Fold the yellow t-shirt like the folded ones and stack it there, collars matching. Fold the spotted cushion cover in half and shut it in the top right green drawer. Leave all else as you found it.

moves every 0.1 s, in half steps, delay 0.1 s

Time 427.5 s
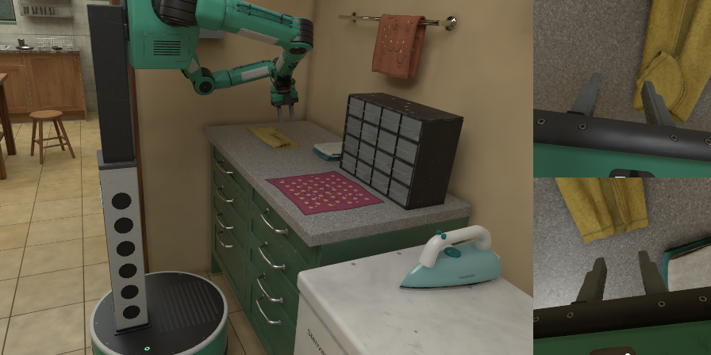C522 R527609689516599506593483534040e527515599 L528611745516599505407517467050e431573714

B501466499
B501483500
hold
hold
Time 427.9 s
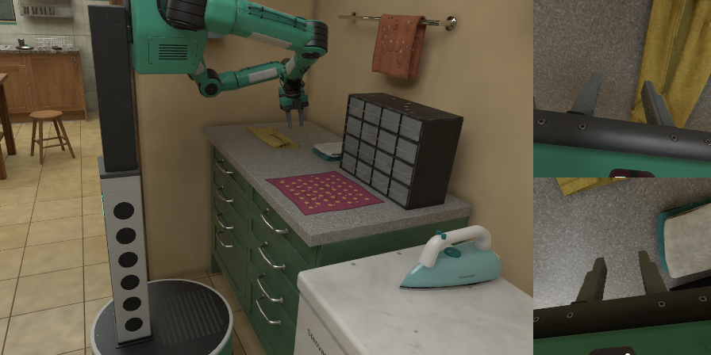C522 R535609672516599507593483533040e533516586 L536609727516599506407517467050e438573701

hold
R503496490
hold
L504494488
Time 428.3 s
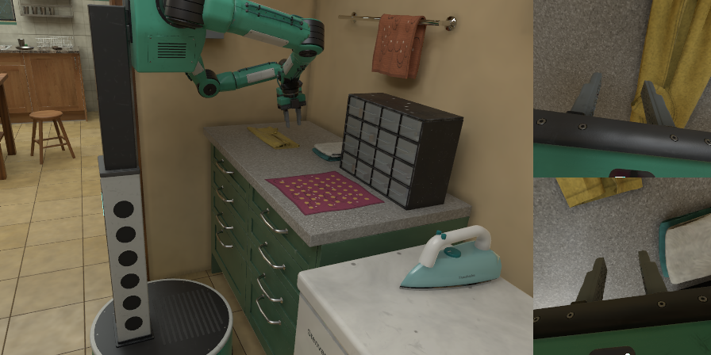C522 R533609676516599506593483534040e532515587 L533611732516599505407517467050e437573701

hold
hold
hold
R496492458499500502500 L493500492505498504500
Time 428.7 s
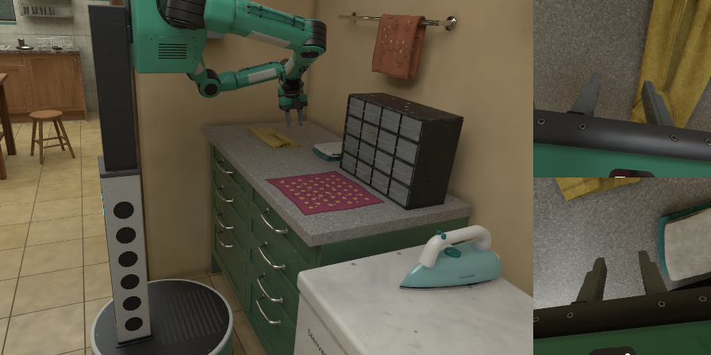C522 R534609674516599506593483533040e533515587 L535610730516599506407517467050e437573701

R494484414499500504500 L491500481510498507500
R495482395499500504500 L490500476513498509500
R494482396499500504500 L491502479513496509497
R493482401499500504500 L487504483511496508500
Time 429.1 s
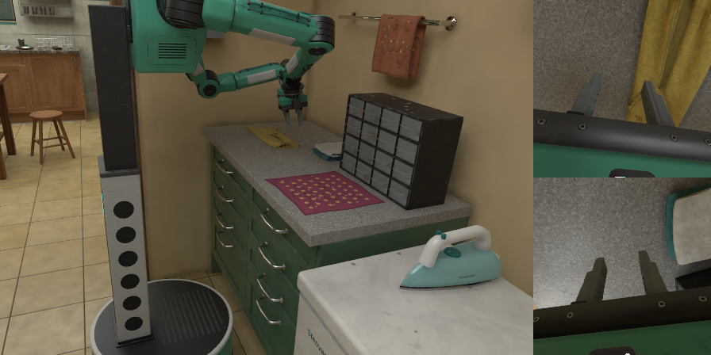C522 R533607661514599505593485534040e539512575 L533611728511599511407515467050e437574700

R491482404496500505500 L486504485510498510500
R491484404496500505500 L486504485510498510500
R492484403496500505500e518478421 L489504485513496509500
R494482399e514474419 L489504482513496509500
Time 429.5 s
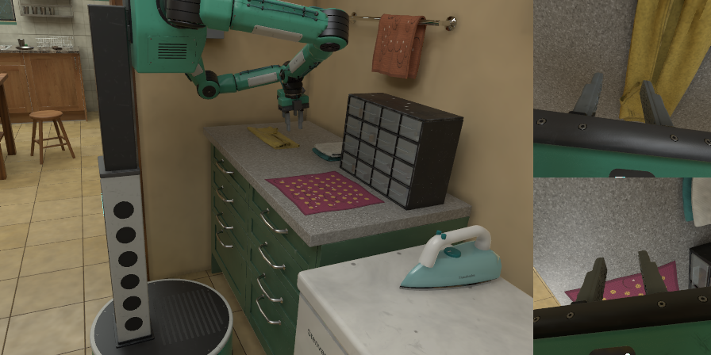C522 R532604640511599504593488534040e545507557 L530612725504598520407511466047e437575699

R492482403499500504500e509480420 L489504477512498511500
R490486411498502506500e505482425 L493514472516498512500
R489490423e501490434 L496522465521498513500
R490492429498500503500e499492437 L495528462523496512500
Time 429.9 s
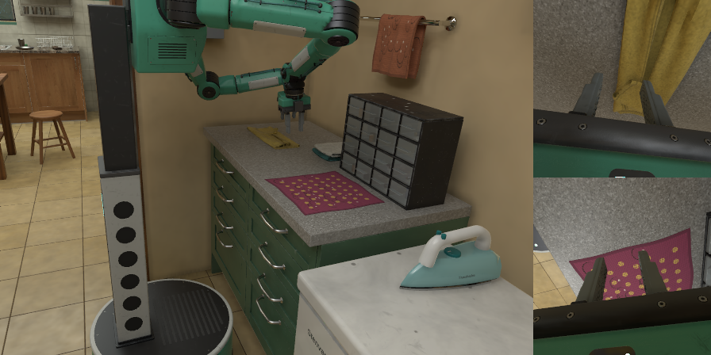C522 R530600620508600503594491533040e547502539 L529614720496595530407507464047e439575696

R490492429496500505500e496490440 L498526462523496512500
R490492429 L497528460522498514500
R490490429498500503500 L497526460522498514500
R489490430499500504500 L497524460522496514500
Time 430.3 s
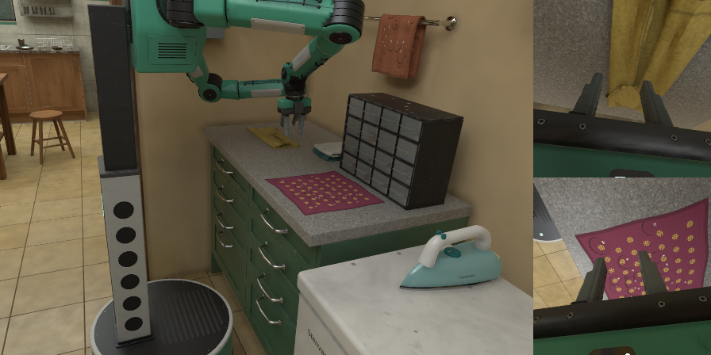C522 R529599604505600502594494533040e547500524 L529620712486588546407505463047e443576690

R489492430499500504500 L497524460525496513500
R489492430498500503500 L498524459525498513500
R489490430498500503500e482484437 L497524460522498514500
R489490430498500503500 L497526460522498514500
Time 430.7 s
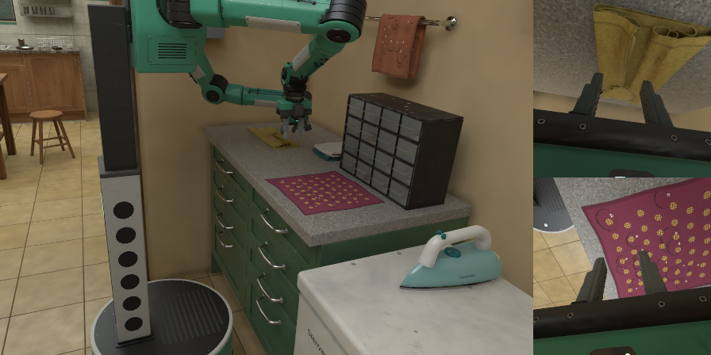C522 R527597589503600501594497533040e543498509 L528626703477576561408502462047e449576682

R490492436498500503500e473498431 L497522463522498511500
R494494461e481510459 L496512478512498507500
R495496486499500502500
R496498502 L498500503
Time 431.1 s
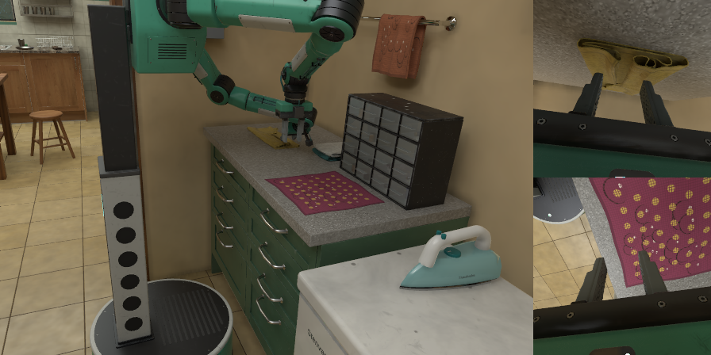C522 R525596576500600501594499534040e538497495 L528631696470564571408500460047e455575674

hold
hold
hold
L496506502500500500503
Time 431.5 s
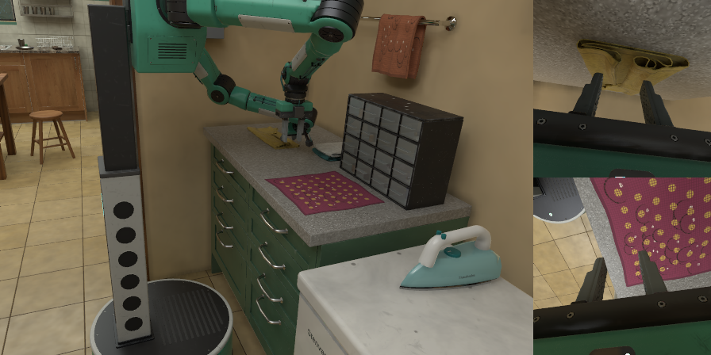C522 R525596576500600500594500534040e538497495 L528631696470564570408500460047e455574674

L495518506501500498507
L495522511
L495520511
L497512508
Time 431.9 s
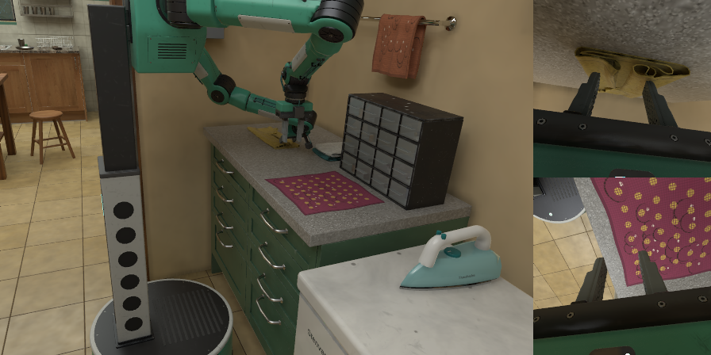C522 R525596576500600500594500534040e538497495 L528634697470564571408501460054e455574673

hold
L497498500
hold
hold
L496498502
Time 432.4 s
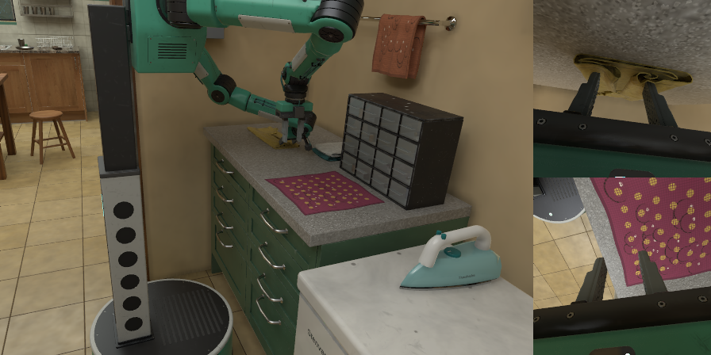C522 R525596576500600500594500534040e538497495 L528636698470564571408501460054e456574673

hold
L496500502
L497502500
L497502500
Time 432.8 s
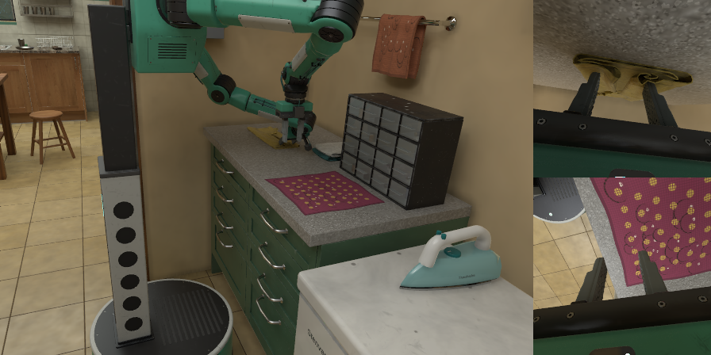C522 R525596576500600500594500534040e538497495 L528636698470564571408501460054e455574673

L497502500
L497504500
L497504500
L497502500
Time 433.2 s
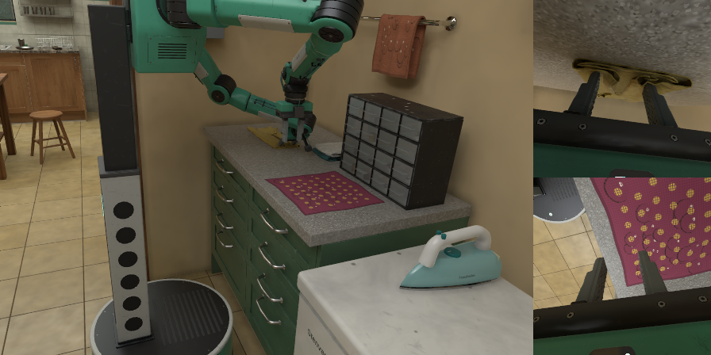C522 R525596576500600500594500534040e538497495 L528637698470564571408501460054e456574672

L497502500
L496504502
hold
hold
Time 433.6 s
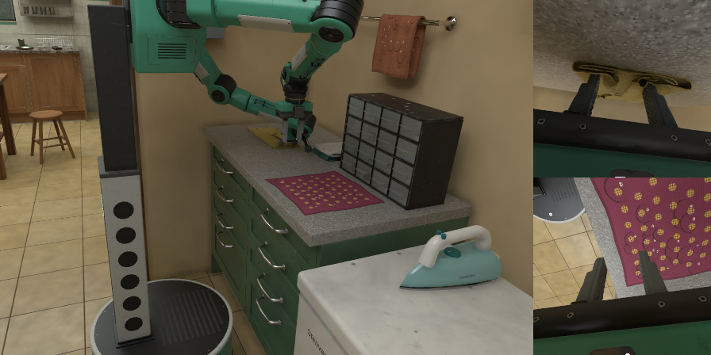C522 R525596576500600500594500534040e538497495 L528638698470564571408501460054e456574672

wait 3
L497502500500500500493
hold
hold
L496504502
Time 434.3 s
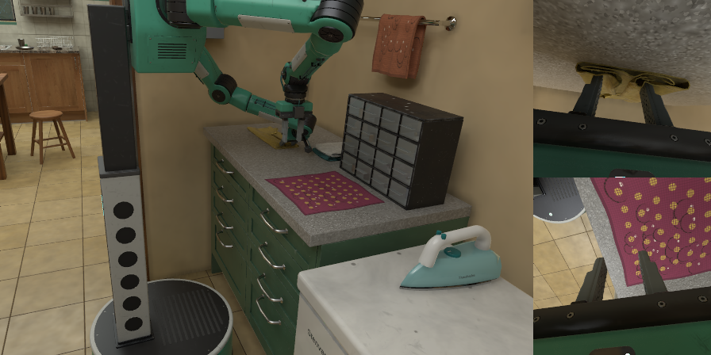C522 R525596576500600500594500534040e538497495 L528638698469564571408500460047e457574672

L496504502498500499494
hold
L497502500
hold
L497504500498502499494
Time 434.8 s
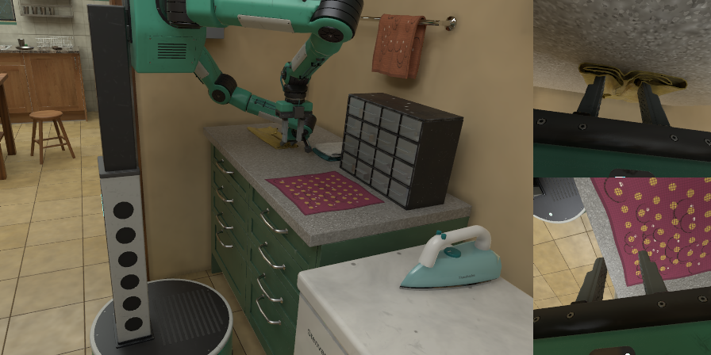C522 R525596576500600500594500534040e538497495 L528638698469564571408500460041e457574672

hold
L496502502
hold
L496504502500500497493
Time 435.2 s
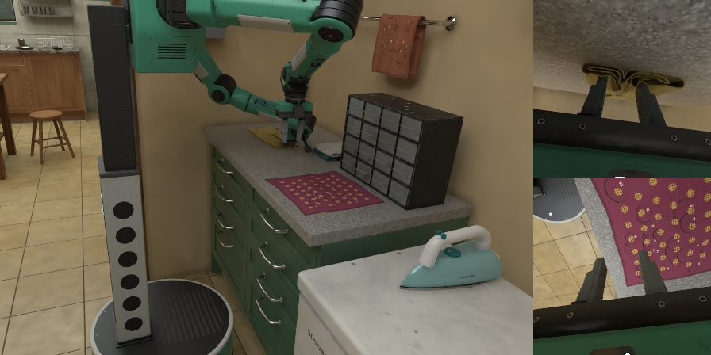C522 R525596576500600500594500534040e538497495 L528638698470564571408500461035e456574672

hold
hold
hold
L496502502500500500494
hold
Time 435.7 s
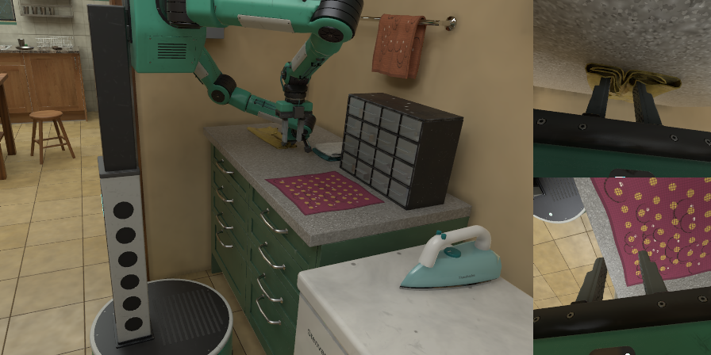C522 R525596576500600500594500534040e538497495 L528638698470564571408501461028e456574672

L496504502
hold
L496504502498500499494
hold
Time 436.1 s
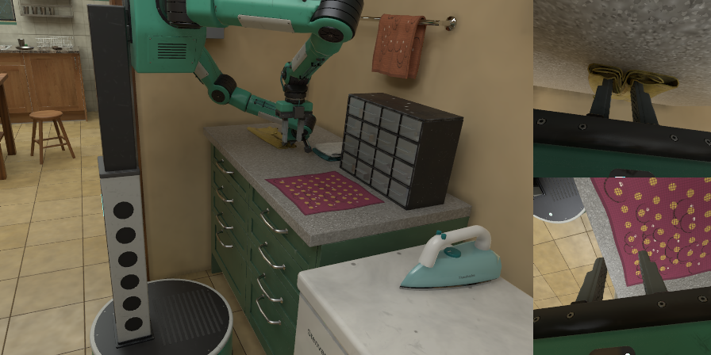C522 R525596576500600500594500534040e538497495 L528638698470564571408500461017e456574672

L496502502
hold
L496504502500500500494
hold
L496504502498500499500
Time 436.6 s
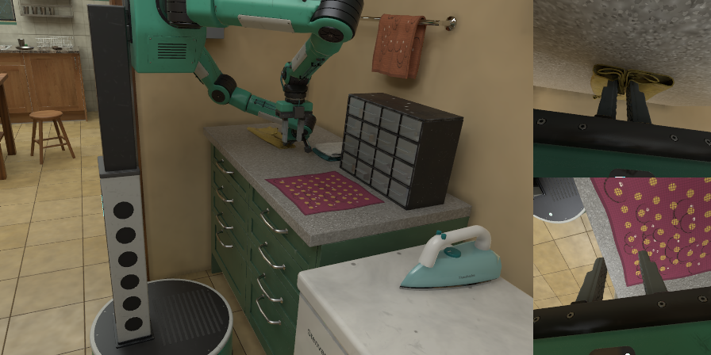C522 R525596576500600500594500534040e538497495 L528638698470564571408500461012e456574672

hold
L496502502498500499496
hold
L496504502
hold
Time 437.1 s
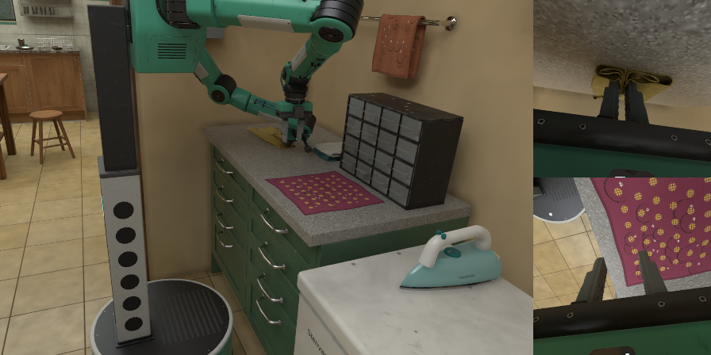C522 R525596576500600500594500534040e538497495 L528638698470564571408500461008e456574672

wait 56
L500500490
L503498480496500499500
L507496470
L508494466497500498500
